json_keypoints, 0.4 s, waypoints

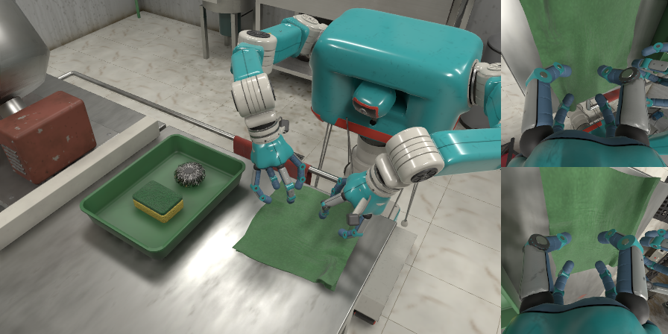R 619 -19 70, 2 36 -93, 55 78 31, 55, tips 0 -34 123, 34 0 124, 0 34 123, -34 0 123. L 617 107 71, 1 -45 -89, 71 -63 32, 54, tips 0 34 123, 33 0 123, 0 -34 123, -34 0 123. Camera 1172 270 672, -63 -42 -65, -55 83 0
{"right": {"points": [616.2, -61.5, 182.0, 598.4, -47.8, 58.4, 639.5, 10.2, 81.4], "thumb": [0.0, -33.8, 123.1], "index": [34.0, 0.0, 123.5], "middle": [0.0, 34.3, 123.0], "ring": [-33.9, 0.0, 123.2]}, "left": {"points": [616.2, 160.9, 178.3, 643.6, 83.2, 83.4, 590.8, 129.8, 59.2], "thumb": [0.0, 33.7, 123.2], "index": [33.4, 0.0, 123.3], "middle": [0.0, -34.1, 123.4], "ring": [-34.1, 0.0, 122.9]}}

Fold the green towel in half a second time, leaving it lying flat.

{"right": {"points": [625.9, -74.2, 179.6, 599.1, -43.7, 60.6, 651.8, 3.9, 84.6], "thumb": [0.0, -33.9, 123.0], "index": [34.1, 0.0, 123.7], "middle": [0.0, 34.4, 123.2], "ring": [-33.2, 0.0, 123.3]}, "left": {"points": [616.4, 161.1, 178.1, 643.9, 83.3, 83.3, 590.9, 130.1, 59.0], "thumb": [0.0, 34.1, 123.1], "index": [34.2, 0.0, 123.1], "middle": [0.0, -33.9, 123.6], "ring": [-34.0, 0.0, 122.9]}}
